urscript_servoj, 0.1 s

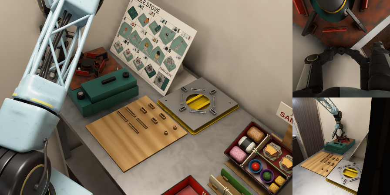R joints -14 60 43 83 -42 52 -128, 659 516 94, -1 8 -100, -97 -25 -1, 21, tips 0 -23 175, 30 103 174, 0 21 177, -30 101 174. Torso joints 589. Camera -116 -457 969, 61 41 -68, 56 -83 1
servoj([-0.2370, 1.0400, 0.7496, 1.4438, -0.7364, 0.9021, -2.2367])
rq_move(220)
set_thumb([0.000, -0.023, 0.175])
set_index([0.030, 0.103, 0.174])
set_middle([0.000, 0.021, 0.177])
set_ring([-0.030, 0.101, 0.174])
set_torso([0.589])

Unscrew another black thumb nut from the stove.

servoj([-0.2221, 1.0519, 0.7788, 1.4470, -0.7734, 0.9090, -2.3805])
rq_move(243)
set_thumb([0.000, -0.022, 0.175])
set_index([0.030, 0.108, 0.170])
set_middle([0.000, 0.022, 0.177])
set_ring([-0.030, 0.104, 0.172])
